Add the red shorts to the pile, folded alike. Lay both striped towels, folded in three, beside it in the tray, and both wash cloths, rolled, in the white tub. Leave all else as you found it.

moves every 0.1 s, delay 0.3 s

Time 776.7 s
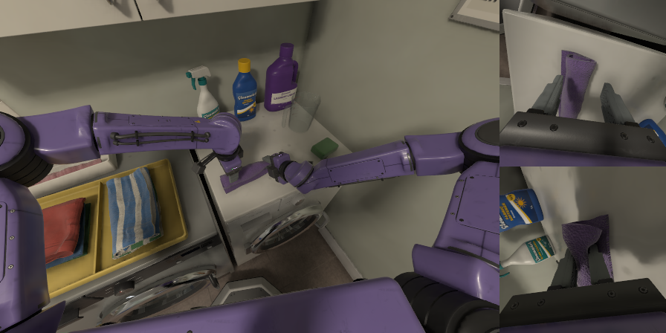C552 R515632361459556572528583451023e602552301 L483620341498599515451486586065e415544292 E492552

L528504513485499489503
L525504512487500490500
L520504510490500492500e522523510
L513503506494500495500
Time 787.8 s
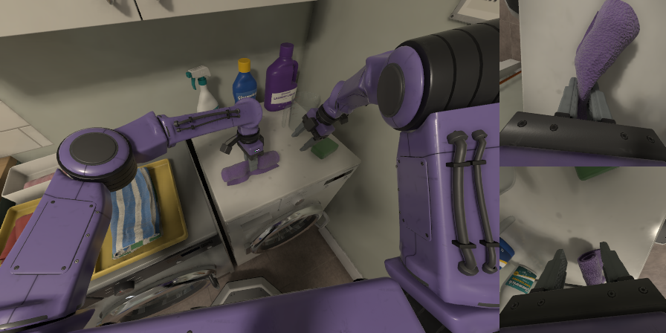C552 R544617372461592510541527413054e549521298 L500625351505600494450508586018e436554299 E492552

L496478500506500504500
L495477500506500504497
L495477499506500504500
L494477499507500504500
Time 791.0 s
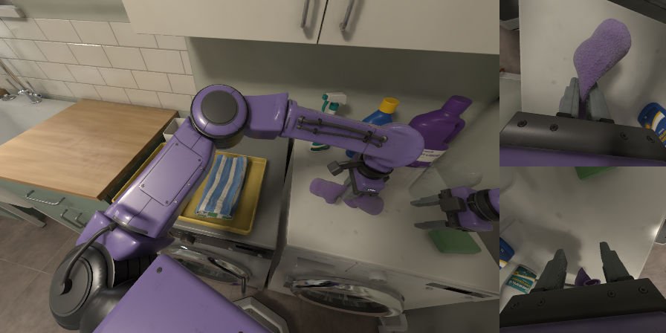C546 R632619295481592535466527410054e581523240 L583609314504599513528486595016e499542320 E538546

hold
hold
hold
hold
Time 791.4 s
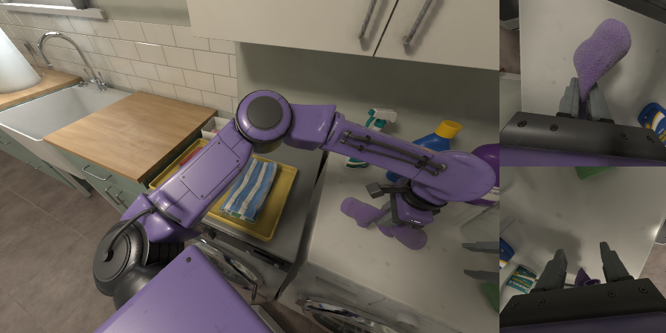C546 R636619285483592536460527413054e582523234 L588609308505599513534486593016e505542320 E542546

L498496502e497501504
L495492505501500500500
L491487510
L487483514502500499500
L484481516502500499500
L482482518502500499500
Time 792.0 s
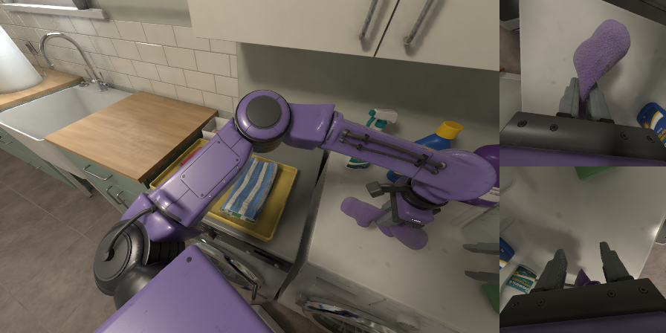C546 R636620285483592536460527413054e582523234 L587608309505599514534486593016e503542321 E542546

L481485519
L480488521502500500500e478494513
L477490523502500500500
L474492526502500500500
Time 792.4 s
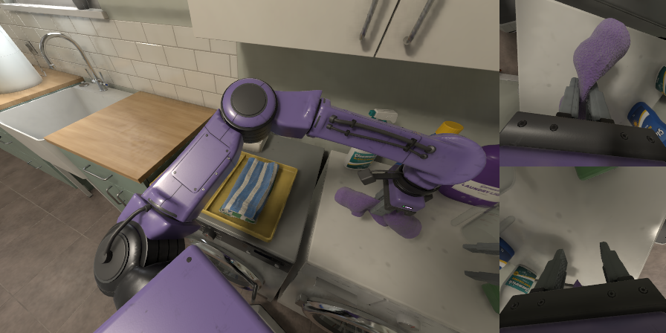C546 R636620285483592536460527413054e582523234 L581601316506599516534483593016e497538324 E542546

L471492528502500500500
L468493531502499500500e466497516
L466494532502499500500e464499517
L464494534502499500500e461501517
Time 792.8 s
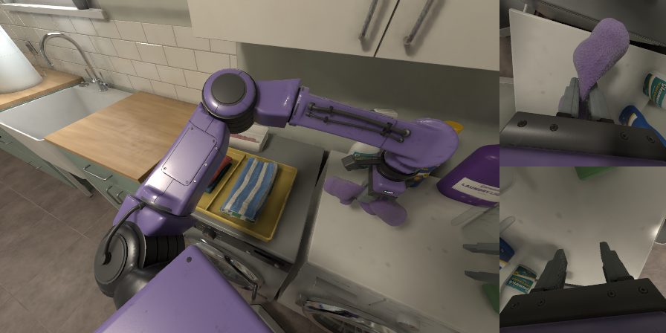C546 R636620285483592536460527413054e582523234 L573599323506598517534481592016e488536329 E542546

L462495536502500500500e459502516
L460495538502500500500e458504514
L460496539502500500500e457506513
L459496540503500500500e457507511
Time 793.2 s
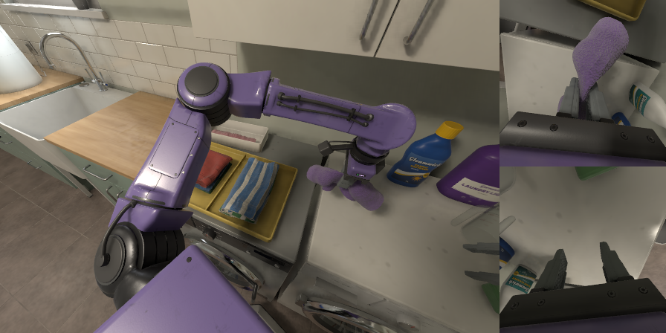C546 R636620285483592536460527413054e582523234 L562597334507598520533479592016e475536335 E542546

L459497540e458509509
L460497540503499500500e459510507
L461497540e462512506
L462498540502499500500e464514505
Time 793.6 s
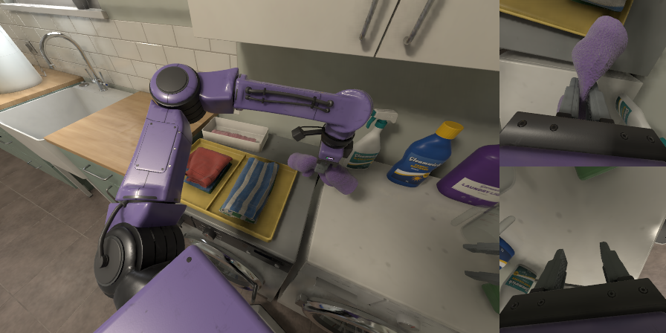C546 R636619285483592536460527413054e582523234 L547596349507597522533477591016e461538339 E542546

L464498540502500500500
L466499540502500500500
L468499542503500500500
L469500543
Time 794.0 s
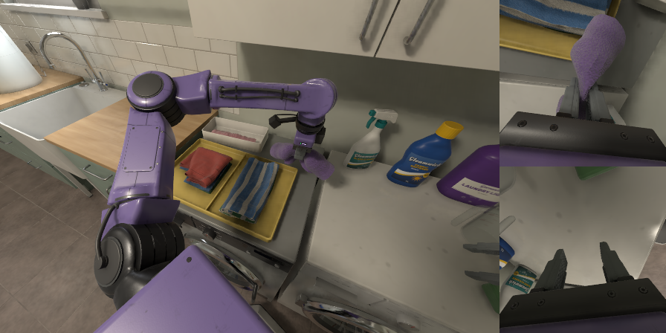C546 R636619285483592536460527413054e582523234 L536595360507597524533475591016e448543340 E542546

L469500546503499500500
L470499548503499500500e482515501
L470499549503500500500
L471500550503500500500
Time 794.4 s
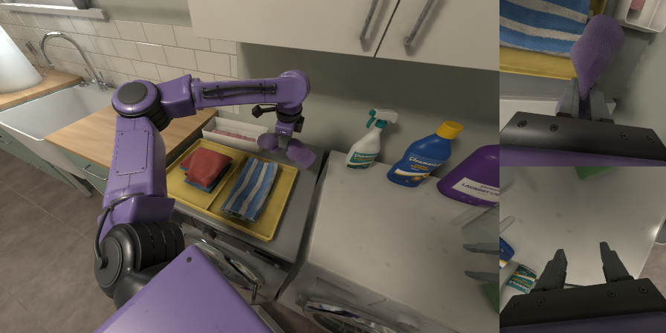C546 R636619285483592536460527413054e582523234 L524595377508596527532472590016e439547340 E542546

L472500550503500500500
L472500550
L473500549503500500500
L473500548503500499500
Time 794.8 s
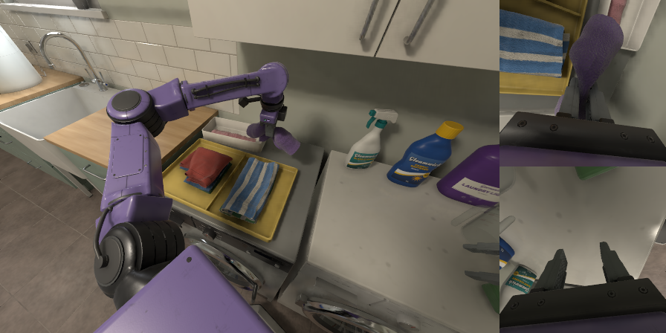C546 R636619285483592536460527413054e582523234 L516595391508595529532470590016e435551341 E542546

L474500545503499499500e499509502
L474500543503499499500
L476500539503499500500
L476499536503500500500
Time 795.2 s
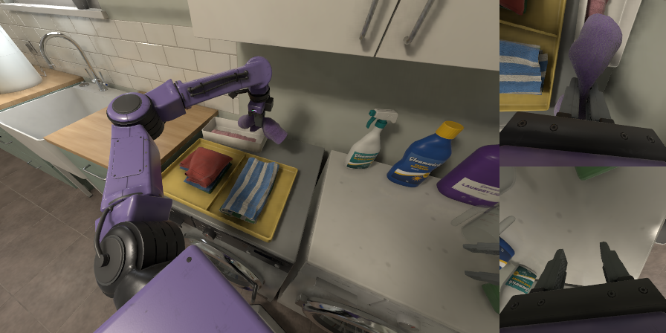C546 R636619285483592536460527413054e582523234 L506595407508595531532468589016e434553341 E542546

L477500530503500500500
L477500526503500499500
L478500522
L478500521502500499500
